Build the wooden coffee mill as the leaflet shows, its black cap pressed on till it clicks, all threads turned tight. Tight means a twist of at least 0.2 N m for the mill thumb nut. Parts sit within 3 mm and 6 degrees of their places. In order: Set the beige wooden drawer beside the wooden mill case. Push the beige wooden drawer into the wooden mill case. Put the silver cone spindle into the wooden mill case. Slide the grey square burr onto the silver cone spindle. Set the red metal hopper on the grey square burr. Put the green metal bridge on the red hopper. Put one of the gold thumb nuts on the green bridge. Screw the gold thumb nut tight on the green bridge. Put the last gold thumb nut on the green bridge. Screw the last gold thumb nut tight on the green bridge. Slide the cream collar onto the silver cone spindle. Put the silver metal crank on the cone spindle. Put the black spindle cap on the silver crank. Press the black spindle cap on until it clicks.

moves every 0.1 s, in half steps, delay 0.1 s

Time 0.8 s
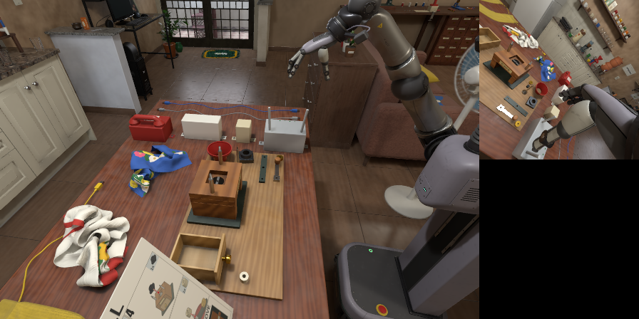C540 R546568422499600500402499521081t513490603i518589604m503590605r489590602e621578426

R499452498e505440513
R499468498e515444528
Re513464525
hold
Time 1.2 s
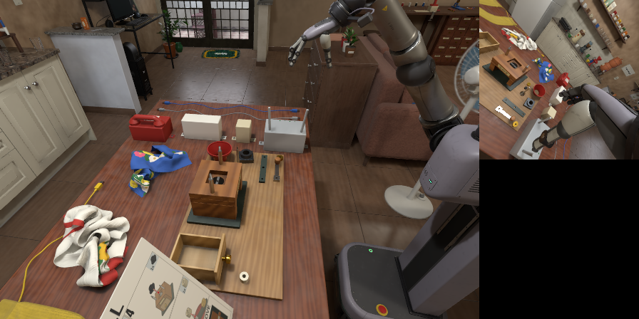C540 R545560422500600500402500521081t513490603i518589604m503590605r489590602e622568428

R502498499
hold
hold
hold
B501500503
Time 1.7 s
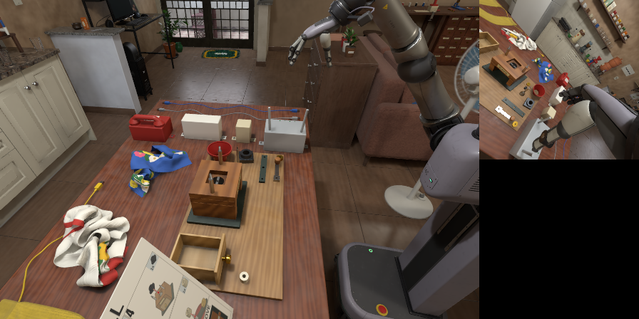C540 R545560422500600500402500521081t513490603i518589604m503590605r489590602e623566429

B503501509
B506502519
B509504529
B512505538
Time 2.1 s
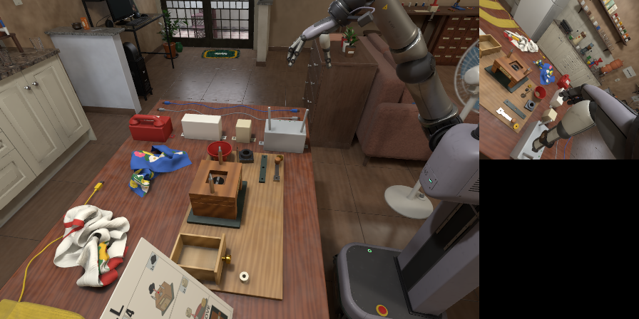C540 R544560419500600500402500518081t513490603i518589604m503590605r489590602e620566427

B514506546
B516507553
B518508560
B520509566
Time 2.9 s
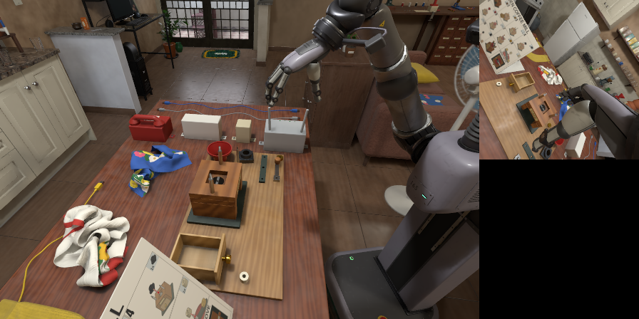C540 R525560364500600500401500483081t513490603i518589604m503590605r489590602e595566400

B524511580
B524511579
B524511577
B522510574
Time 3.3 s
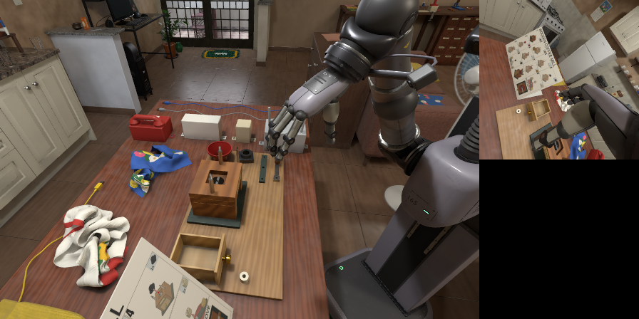C540 R524560330500600500407500462081t513490603i518589604m503590605r489590602e583566376

B521510571
B520509565
B518508559
B515507552
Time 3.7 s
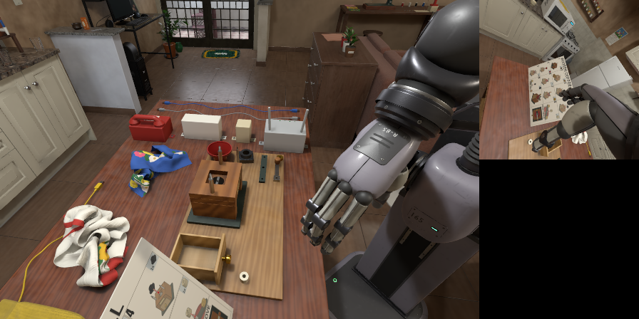C540 R532560290500600500419500441081t513490603i518589604m503590605r489590602e578566353

B513505544
B511504535
B508503526
B505502517
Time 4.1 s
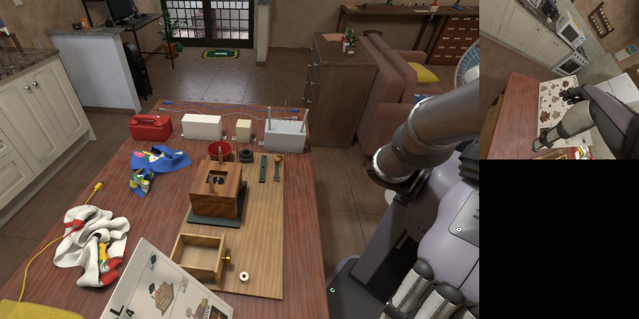C540 R541560269500600500428500430081t513490603i518589604m503590605r489590602e578566338

B503501508
hold
hold
hold
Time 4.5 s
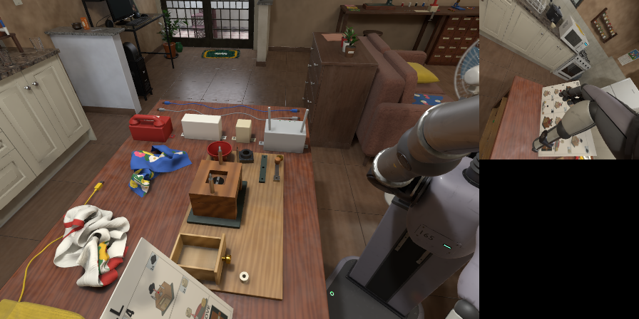C540 R543560264500600500431500428081t513490603i518589604m503590605r489590602e578566334

hold
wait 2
R499496498499502503500
R493494495495506507500
R485490488492512515500
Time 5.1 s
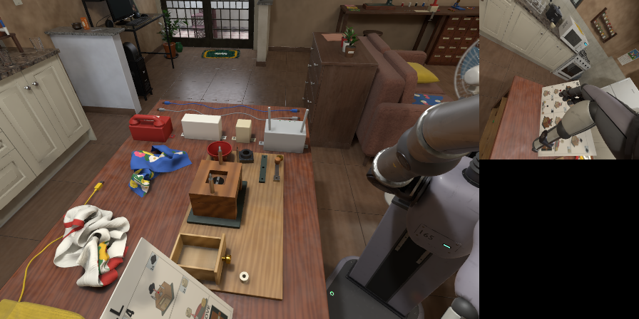C540 R543560265500600500430500428081t513490603i518589604m503590605r489590602e578566334

R475482482487516523500
R466474475482520530500
R459464469476524537500
R456454467471524544500
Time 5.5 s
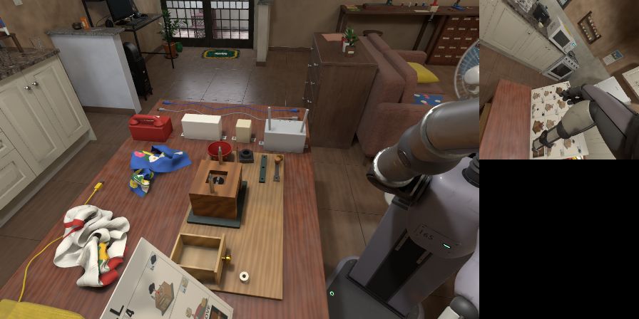C540 R538558262488599493425487435081t513490603i518589604m503590605r489590602e579566334

R453442466467522553500
R456432462463516560500
R461422460462508565500
R472418456462500570500
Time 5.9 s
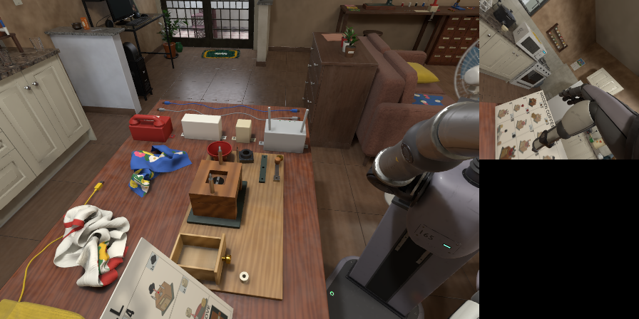C540 R530550256462591482425458449081t513490603i518589604m503590605r489590602e580564335

R488418452465488570500
R504428448473476568500e519484515
R519444445482464566500e522484516
R529470444495454559500e522484516
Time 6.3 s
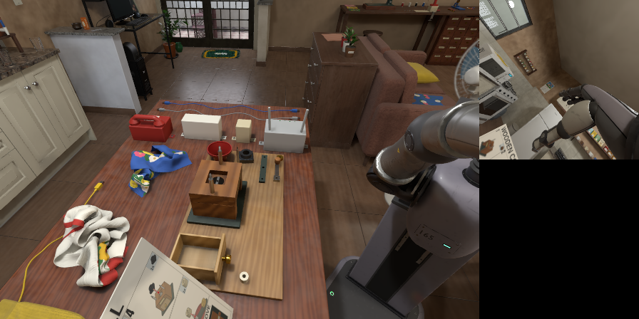C540 R524533246428557461456419462081t513490603i518589604m503590605r489590602e582562338

R536504448510448549500e518484518
R530544457526446536500e518484518
R518586475543446523500e518484518
R503622501558452508500e518484518
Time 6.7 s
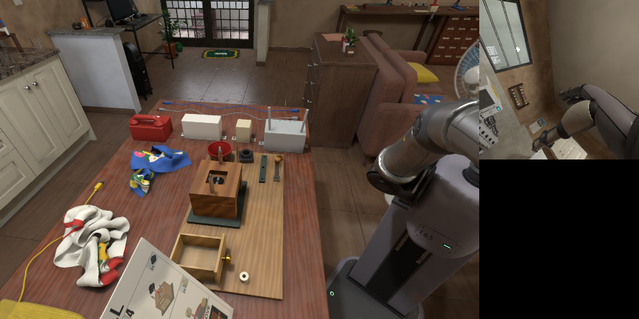C540 R529531236428535441496412453081t513490603i518589604m503590605r489590602e586559341

R478648536571464493500e516486519
R442664584577480480500e513488520
R402658637576496474500e502490521
R372634675566506475500e489492522
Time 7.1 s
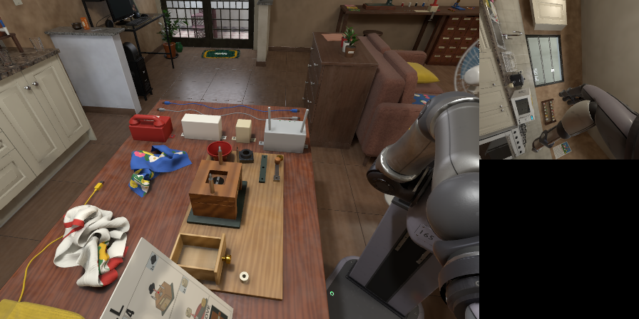C540 R526556241442558443511436424081t513490603i518589604m503590605r489590602e589556344

R365604695554510478500e477494521
R376580700542512480500e473498518
R397566696534510482500e473500518
R420554688525508483500e473500518
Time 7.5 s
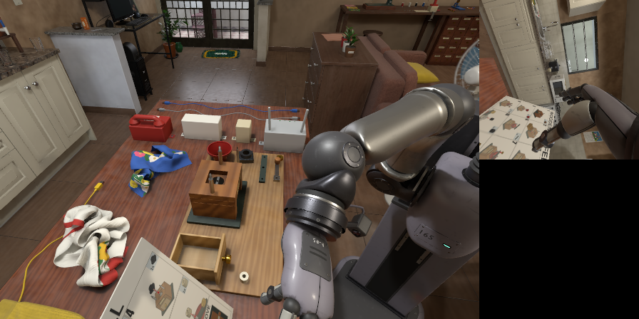C540 R504578274450582470500466406081t513490603i518589604m503590605r489590602e585555349

R441544677520508483500e477500516
R459534664514506484500e480500517
R475526646510506486500e483500515
R485520627507504487500e484500513
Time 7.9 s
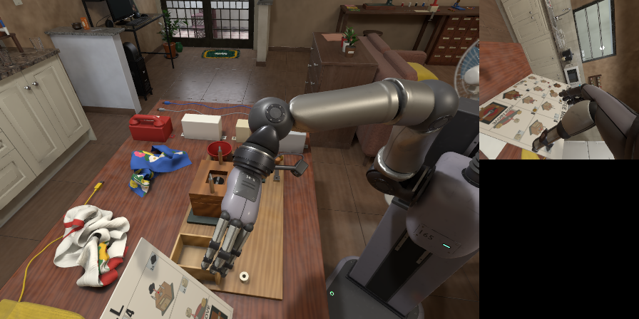C540 R492587307459590484492479403081t513490603i518589604m503590605r489590602e581555352

R494516609503504489500e488500511
R500512590503502492500e489500510
R503508571502502495500e493500508
R504504552502502495500e494500505
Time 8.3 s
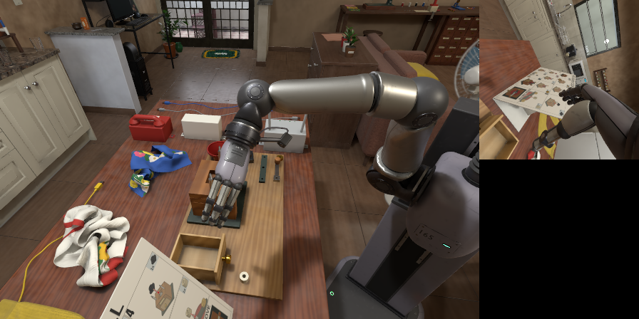C540 R490590327465593487488482402081t513490603i518589604m503590605r489590602e579555355

R503502532e495500503
hold
hold
R503498501
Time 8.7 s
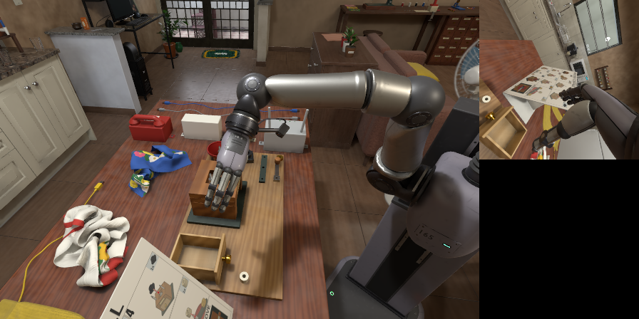C540 R490591335467594488487483402081t513490603i518589604m503590605r489590602e578555355

hold
hold
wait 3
R503496496
hold
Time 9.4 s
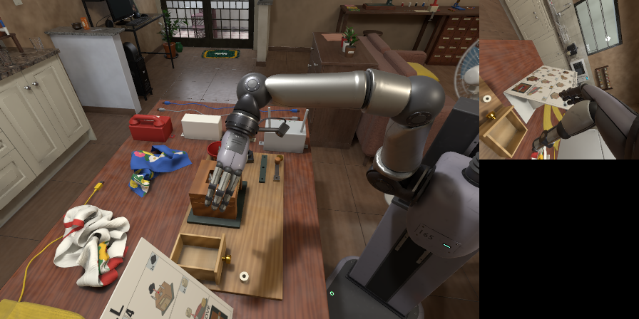C540 R490591335467594488487483402081t513490603i518589604m503590605r489590602e578555355

hold
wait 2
Rt500498500i500503499m500501500
Rt500492496i500509495m500506497r500503499
Rt499486492i500516490m500513492r500510495
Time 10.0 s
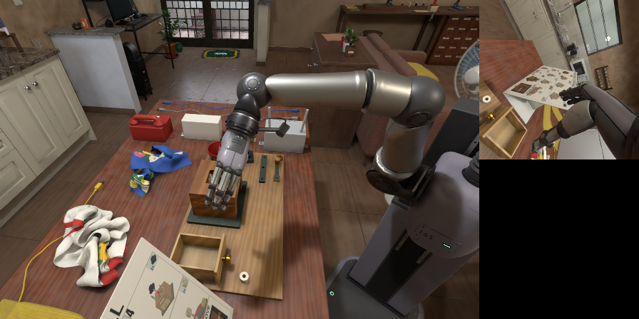C540 R490591335467594488487483402081t512489603i518590604m503590605r489590602e578555355

Rt500483488i500517488m500517488r500515491
Rt499487489i500514489m500512491r500514490
Ri500510491m500509493
Rt501497497i500506494r500507494
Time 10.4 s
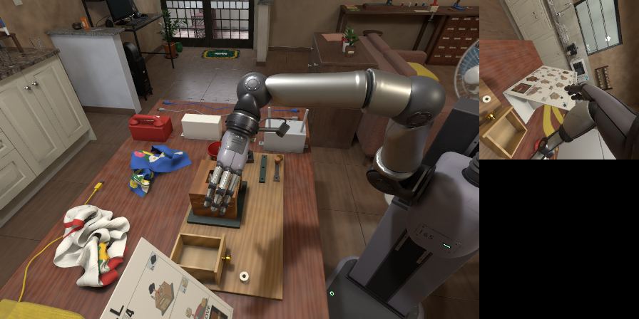C540 R490591335467594488487483402081t512471591i518608594m503607594r489605593e578555355

Ri500501498
R502500499t501501501i500493504m500497502r500496503
R496518497t500504504i500491506m500495504
R488544495t500504504i500494504m500495504r500494504
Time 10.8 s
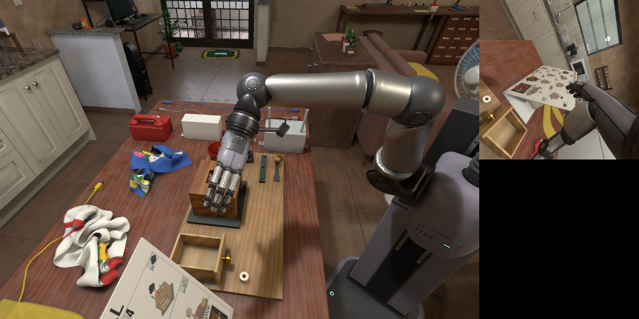C540 R490591335467594488487483402081t513470590i518607592m503609593r489607591e578555355

R476578492t500504504i500496504m500495504r500496503
R468604490i500498502m500496503e460520492
R460620489t500502501e448528491
R460626489t500503502e440534493
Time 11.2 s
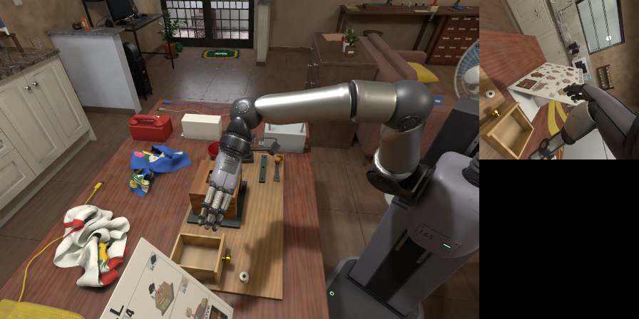C540 R487603334467594488487483402081t513474594i518602596m503603597r489603595e574557355

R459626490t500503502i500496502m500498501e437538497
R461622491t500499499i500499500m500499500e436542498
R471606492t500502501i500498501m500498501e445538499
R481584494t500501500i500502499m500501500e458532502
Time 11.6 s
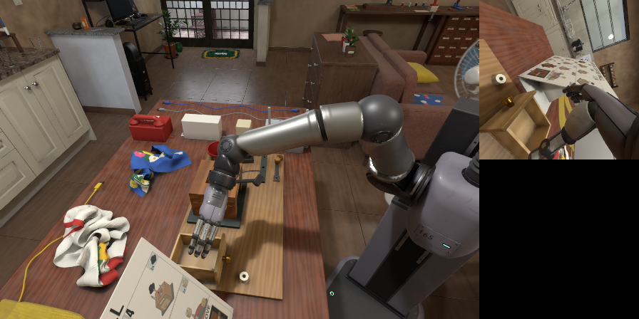C540 R479625332468594488487483402081t513477596i517599598m503601598r489602595e563563354

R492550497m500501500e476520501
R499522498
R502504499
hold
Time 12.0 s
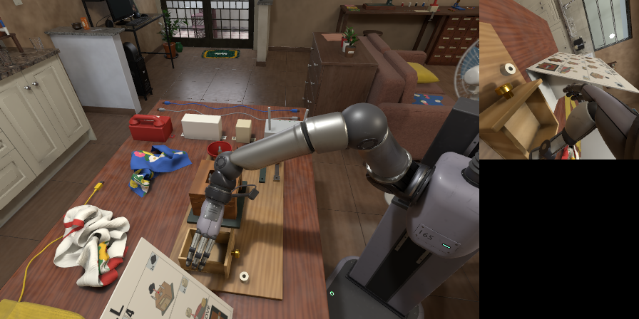C540 R476636331467594488487483402081t513478596i518601597m503602598r489602595e558567354

hold
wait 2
R515498508498500496500
R529498516500498491500
R543496527500498487500
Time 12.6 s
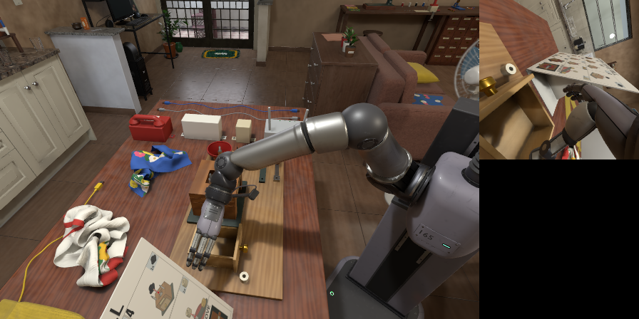C540 R477637331468594488487483402081t512478596i518601597m503602598r489602595e558567354

R551494532501498484500
R548496531501498484500
R540496524500498487500e511490503
R524498515
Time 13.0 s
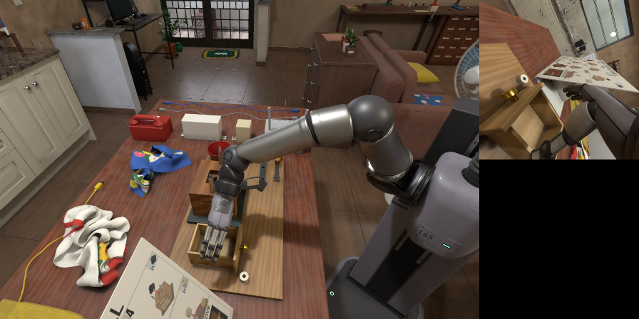C540 R485636337476596487486484402081t512478596i518601597m503602598r489602595e561564357

R512498505500500496500
hold
hold
hold
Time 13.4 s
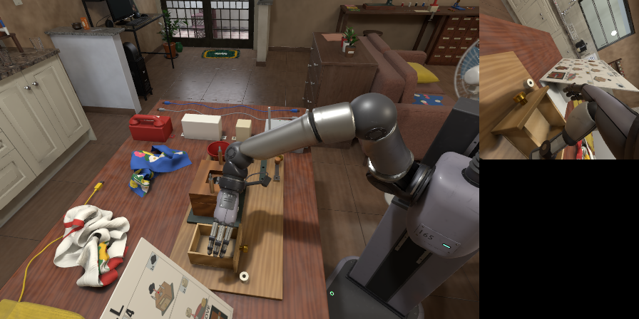C540 R488636338480597487486484402081t512478596i518601597m503602598r489602595e561563356

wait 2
R503514501
R504528500500498500500
R504540500
R502544499
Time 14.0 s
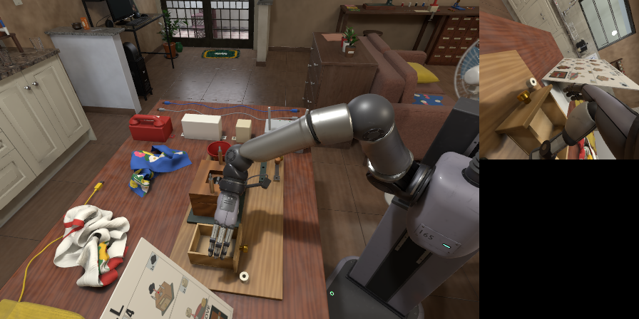C540 R488639339480597487486484402081t512478596i518601597m503602598r489602595e560564357

R502544499
R503538501
R503524501
hold
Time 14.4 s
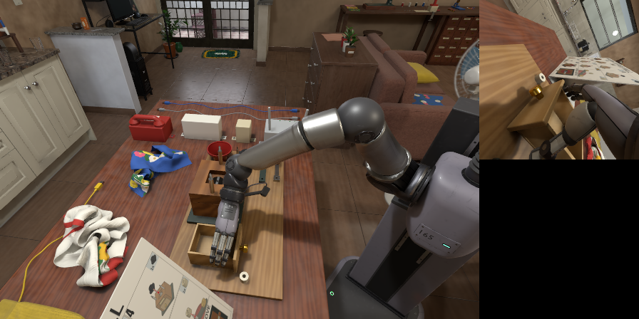C540 R488647339481597487487484402081t512478596i518601597m503602598r489602595e557566358

R502502499
hold
hold
Rt500502502i500496503m500496503r500495503
Rt500505503i500495503m500495503
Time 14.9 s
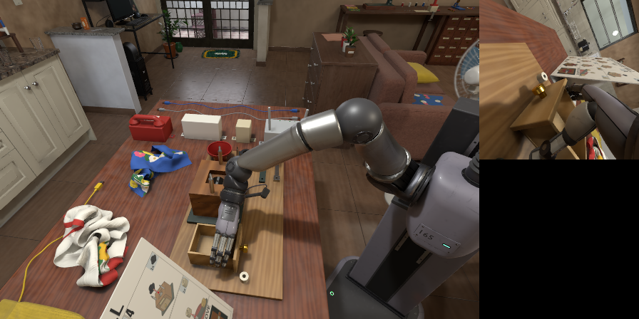C540 R488648339480597487487484402081t512478596i518601597m503602598r489602595e556567358

Ri500494503m500495503r500495503
Rt500503502i500499500m500495503r500495503
Rt500497499m500495503r500496503
Ri500501500m500495503r500495503
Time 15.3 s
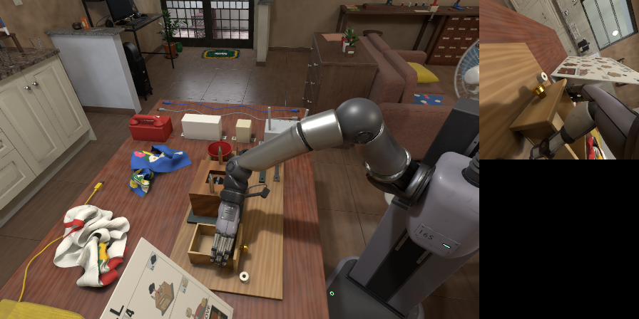C540 R488648339480597487487484402081t512482599i517598599m503595602r490595599e557567358

Ri500501499m500495502r500495502
Rm500495502r500494501
Rm500495501r500499500
Ri500502499m500495500r500501500
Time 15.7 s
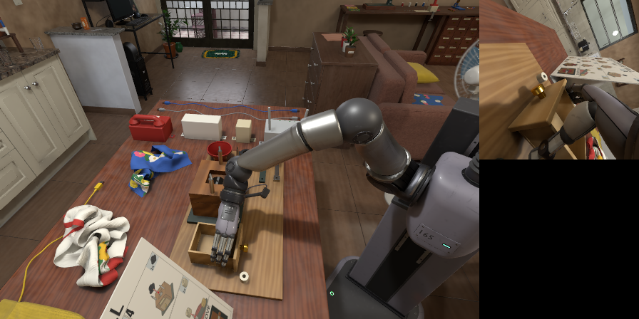C540 R488648339480597487487484402081t513478597i518598598m503589605r489590601e556567358

Rt500504502i500501500m500499500r500500501
Rt500512505i500496502m500497501
Rt500519506i500491504m500494501r500497501
Rt501517505i500491503m500492501r500495501
R502496499t500513503i500491503m500488500r500494502
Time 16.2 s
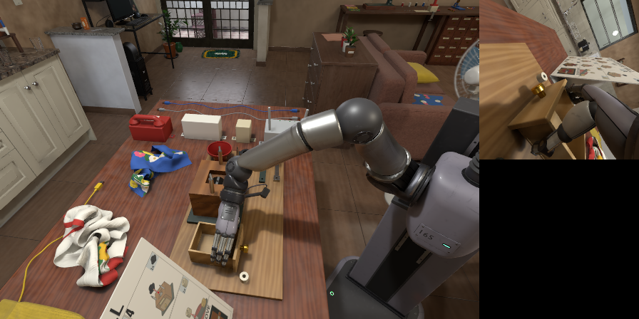C540 R488648339480597487487484402081t512486601i517596600m503589605r489591602e557567358

R504480498t500512503i500491503m500487500r500494502e509496491
R509462500i500493503
R530456500500500500500t497511503
R556462504t497511502r501495501
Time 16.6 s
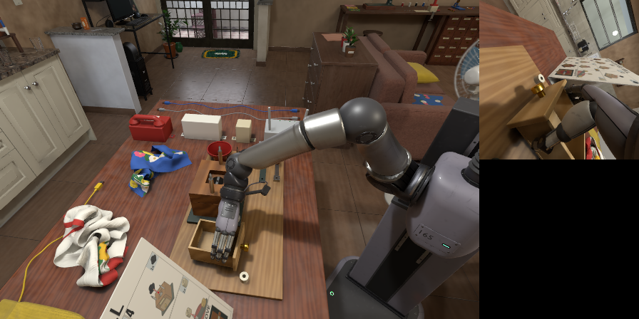C540 R488644339481597487487484402081t514489602i517593601m503587605r489589603e558566357

R588478508
R608488512e575456501
R615494517500498500500t496510502i500492503m501487501e578460498
R609496527e569476477
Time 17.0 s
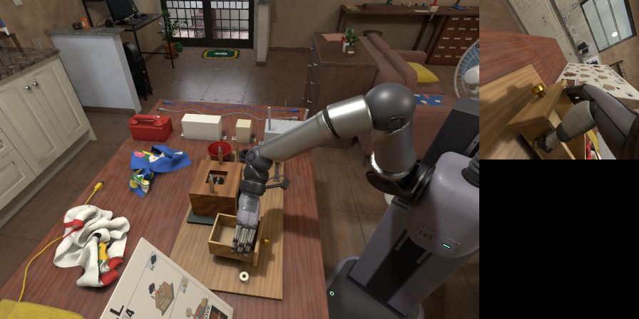C540 R503641340480597487487484402081t514490602i517594601m503588605r489589603e569559357

R585498550e544492468
R556500577e515498485
R532500601t496510502e485504506
R519502614e465508520
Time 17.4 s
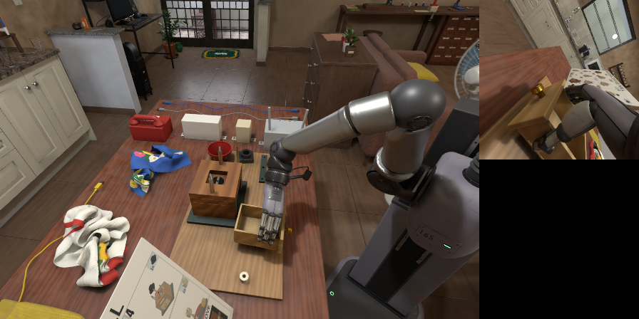C540 R516640348480597487487484402081t513489602i517593601m503587606r489589603e578556354

R514504617e458508536
R510506610e458506549
R509510590t497509501r501494501
R505510570
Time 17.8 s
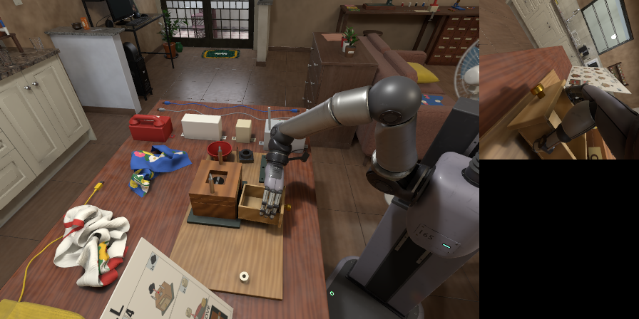C540 R519641370481597486487483402081t512489602i517593601m503587606r489589602e571556360

R502508539
R502502517
Rm501486501r500493502
hold
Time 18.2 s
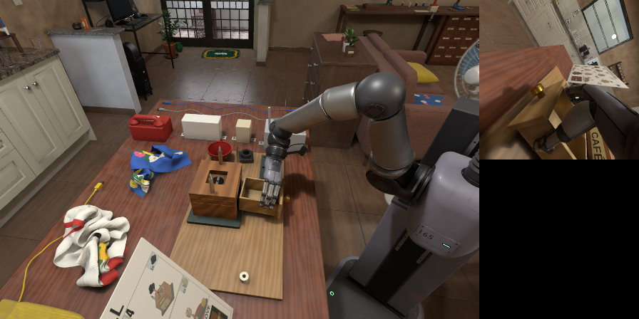C540 R520643377481597486487484402081t512490602i517593601m503587606r490589602e568557366

hold
hold
hold
R500500496498500496500
R496502493498500492500
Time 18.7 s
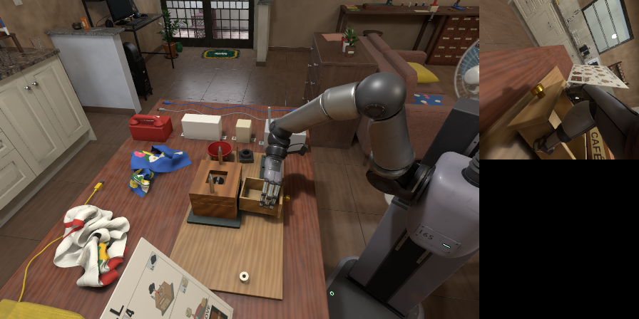C540 R520643377481597487487484402081t512489602i517593601m503587606r489588603e568557366

R496504493499502494500
R495506494500504496500
R494504497500504500500
R493500499
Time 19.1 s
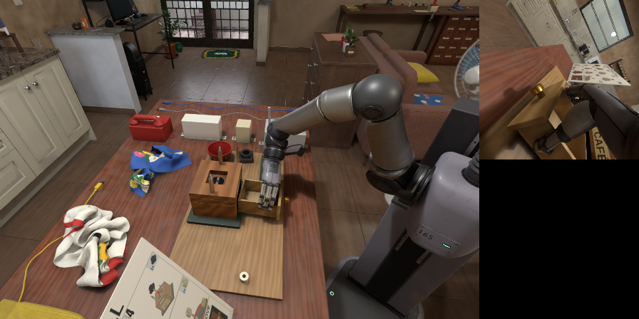C540 R519644376484598486486484402081t512489602i517593601m503587606r489588603e566558366

R493498499
R495498498t498509502
R497498495
R498498492
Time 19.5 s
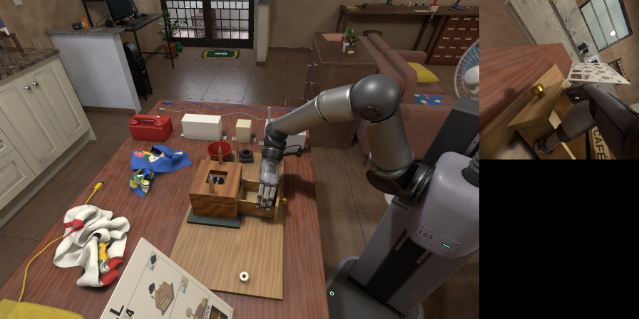C540 R517644376484598486485483403081t513489602i517593601m503587606r489588603e566558366

hold
R498498496500496500500
R496498505500494500500
R493498508500490500500
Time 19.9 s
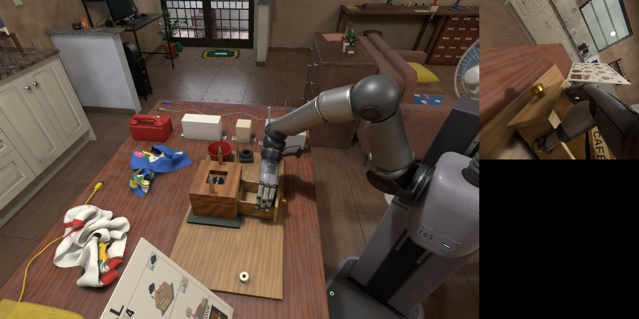C540 R517644375484598486486483402081t513489602i517593601m503587606r489588603e566558366

R492498511500490500500
R494498510500490500500e483508507
R497498506
hold
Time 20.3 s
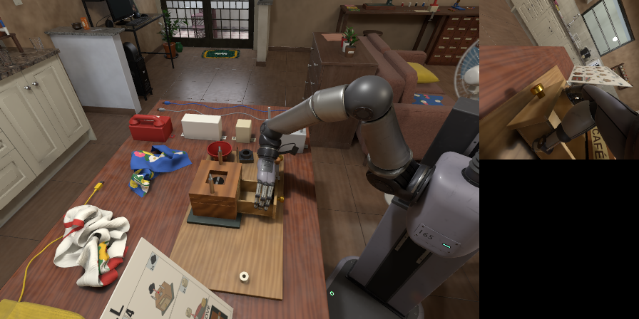C540 R515644377485598485492483402081t513489602i517593601m503587606r489588603e563559368

hold
hold
R489498501
R479500502
R471500504
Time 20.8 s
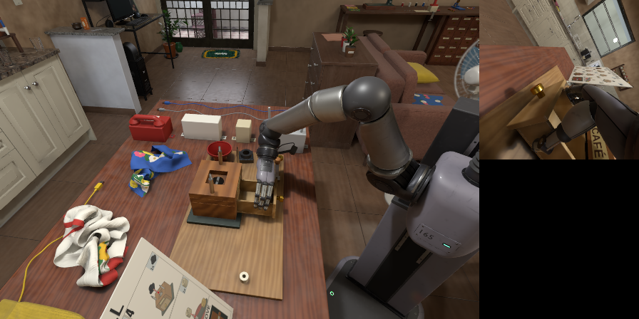C540 R515644377485598484492483402081t513489602i517593601m503587606r489588603e562560368

R471500504
R471500504
R474500502
R482500500
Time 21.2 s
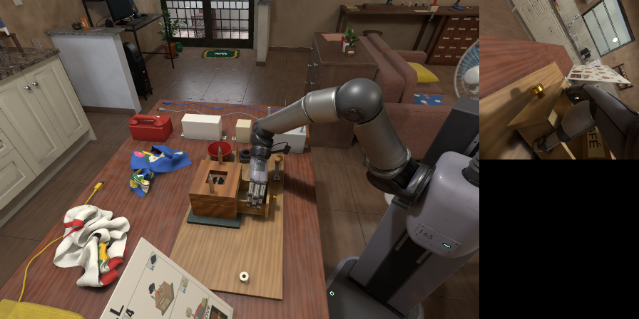C540 R510644378485598484492483402081t513489602i517593601m503587606r489588603e559562370

Rt496510502i500493502m502487500r501493502
hold
hold
hold
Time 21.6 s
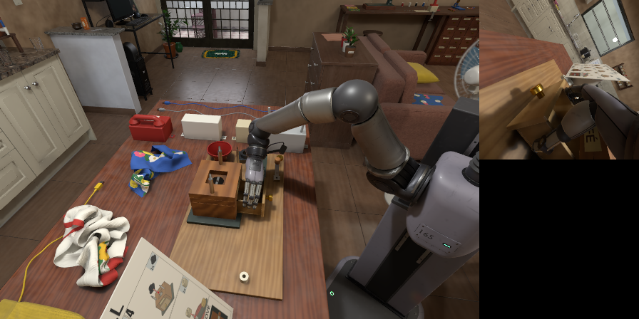C540 R507644378485598484492483402081t513489602i518592601m504587606r490588603e558563370

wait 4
R500500500
hold
hold
Rt498507502i500496502m501490501r500495501
Rt499502501i500498501m500497501r500498501
Rt500499500i500500499m500501500r500501500
Rt500498499i500501499m500502499r500502499
Rt499497498i500503498m500503498r500502498
Rr500502498
Rt498498499m500502499
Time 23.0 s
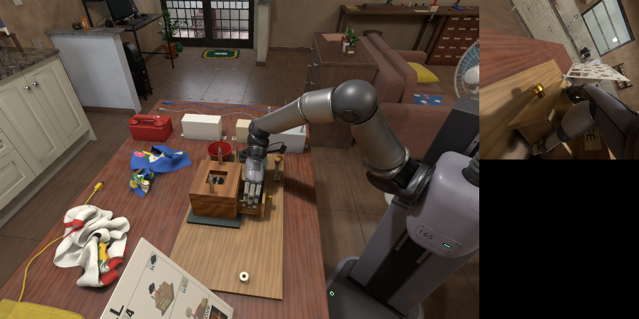C540 R507645379485598484492483402081t514486601i518595600m503590605r490591602e558563371

Rt500499499i500499500
Rt500498499i500499501m500506496r500505497
Rt501498499i500500501m500506496r500506497
R502496499t500498499m500505497
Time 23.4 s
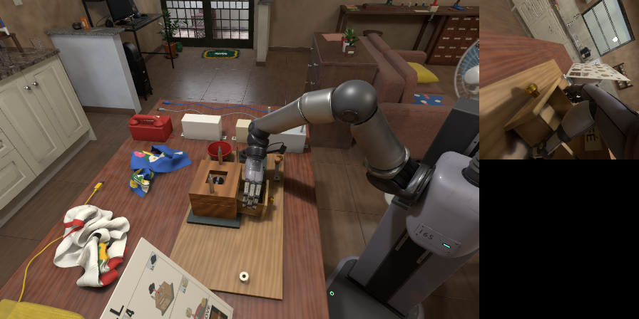C540 R507645379485598485492483402081t512483599i518596599m503593603r490594600e558563370

R502482499i500501500
R502462499t500499500
R501442497t500499500e522486486
R501430497i500501500e526484484
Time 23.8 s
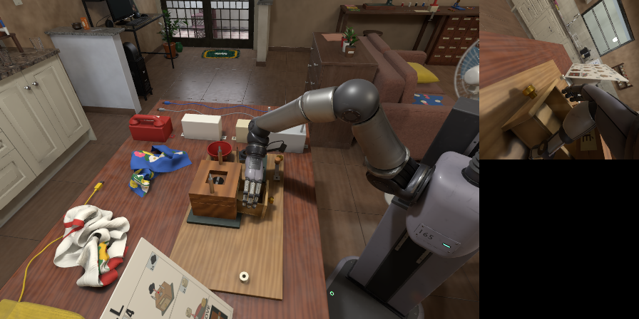C540 R507642379485598485492483402081t513481599i518597599m503598600r490599597e559562370

R502434499e525486487
R502446499
R502466499
hold
